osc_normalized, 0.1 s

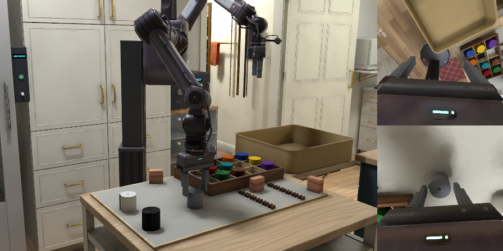R 154 -661 64, 0 0 -100, -84 -55 0, 60. L 441 -55 373, 0 0 -100, 0 -100 0, 110. Base. Camera 108 -1868 523, 2 98 -21, 100 -2 1

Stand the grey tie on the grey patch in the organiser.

[0.000, 0.000, 0.000, 0.000, 0.000, 0.000, 0.17, 0.000, 0.000, 0.000, 0.000, 0.000, 0.000, -1.00, 0.000, 0.000, 0.000]
